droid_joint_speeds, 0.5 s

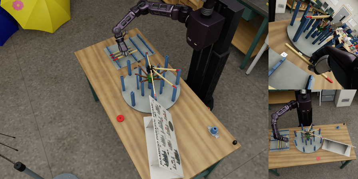R joints 89 62 -115 69 140 -66 -95, 475 -334 102, -3 0 -100, 11 99 -1, 3, tips 13 31 104, 20 46 105, 6 47 105, -8 34 52, -18 34 46. Torso joints 662. Base. Camera 1003 772 1310, -27 -52 -81, -85 53 -6

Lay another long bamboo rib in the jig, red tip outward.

[0.40, -0.17, 0.00, 0.30, -0.08, 0.01, 0.84, 1.00, 0.000, 0.000, 0.000, 0.000, 0.000, 0.000, 0.000, 0.000, 0.000, 0.000, 0.000, 0.000, 0.000, 0.000, 0.000, -0.001, 0.000, 0.000, 0.000]
